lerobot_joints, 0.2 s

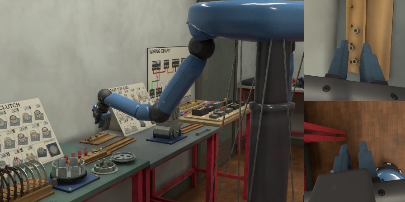R joints 32 -14 143 1 -98 20, 365 -390 924, 44 -26 -86, -74 -65 -18, 17. L joints 36 28 79 25 -74 77, 640 514 883, 64 -3 -77, -71 -41 -58, 22. Torso joints 642. Base. Camera -1344 1064 1349, 90 -39 -17, -40 -92 0
{"right_j1.pos": 31.9, "right_j2.pos": -14.1, "right_j3.pos": 142.7, "right_j4.pos": 0.6, "right_j5.pos": -97.6, "right_j6.pos": 19.9, "right_grip.pos": 19, "left_j1.pos": 36.1, "left_j2.pos": 27.5, "left_j3.pos": 78.5, "left_j4.pos": 24.6, "left_j5.pos": -74.3, "left_j6.pos": 77.3, "left_grip.pos": 24, "t1.pos": 642.5, "forward.pos": 0.0, "left.pos": 0.0, "turn_left.pos": 0.0}

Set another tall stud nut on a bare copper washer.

{"right_j1.pos": 31.9, "right_j2.pos": -14.1, "right_j3.pos": 142.7, "right_j4.pos": 0.5, "right_j5.pos": -97.6, "right_j6.pos": 19.9, "right_grip.pos": 19, "left_j1.pos": 37.5, "left_j2.pos": 29.0, "left_j3.pos": 72.8, "left_j4.pos": 27.1, "left_j5.pos": -70.0, "left_j6.pos": 91.0, "left_grip.pos": 24, "t1.pos": 642.5, "forward.pos": 0.1, "left.pos": 0.0, "turn_left.pos": 0.0}
